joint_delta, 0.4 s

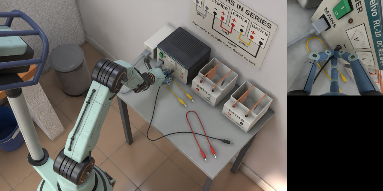R joints -15 35 112 26 -32 45, 616 122 896, 81 0 -59, 30 -86 40, 5, tips 0 -11 147, 3 3 144, -15 6 146. Torso joints 255. Base. Camera -132 -551 2391, 33 39 -86, 71 -70 -4

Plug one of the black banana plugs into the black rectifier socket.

R502506495494495505495t500510496i495496497m512494496 B501500500
